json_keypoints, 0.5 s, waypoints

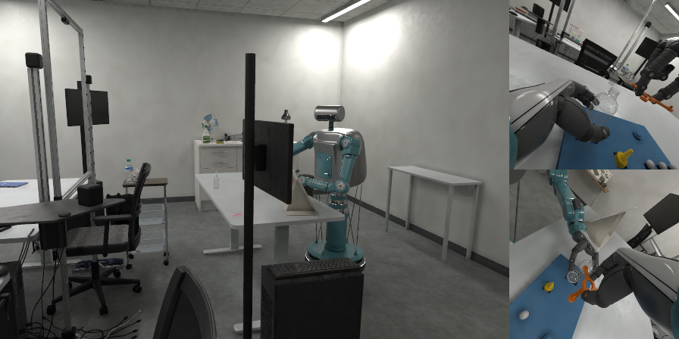R 489 -172 141, 0 0 -100, 19 98 0, 13, tips 15 27 124, 16 65 126, 7 45 63. L 488 -99 60, 13 -93 -34, -99 -14 0, 47, tips 15 -16 124, 24 -78 125, 6 -78 125. Base. Camera 1636 2289 626, -37 -91 -17, -93 37 1
{"right": {"points": [488.6, -172.5, 261.3, 485.6, -188.5, 141.3, 491.9, -156.4, 141.3], "thumb": [15.4, 27.0, 124.2], "index": [15.8, 64.8, 125.6], "middle": [6.5, 44.6, 62.7]}, "left": {"points": [472.3, 12.7, 100.8, 455.1, -103.9, 60.2, 521.9, -94.3, 60.4], "thumb": [15.0, -15.6, 124.3], "index": [23.9, -77.9, 125.3], "middle": [6.1, -78.3, 125.2]}, "base": [0.0, 0.0, 0.000]}

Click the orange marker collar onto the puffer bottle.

{"right": {"points": [487.9, -123.2, 268.2, 493.9, -130.8, 148.1, 483.3, -113.8, 148.2], "thumb": [16.0, 38.9, 120.8], "index": [17.3, 52.7, 121.9], "middle": [6.6, 44.7, 62.6]}, "left": {"points": [472.4, 12.8, 100.8, 455.0, -103.8, 60.3, 522.1, -94.2, 60.4], "thumb": [15.2, -15.3, 124.3], "index": [23.8, -78.0, 125.0], "middle": [6.1, -78.0, 125.3]}, "base": [-0.1, -0.2, 0.000]}
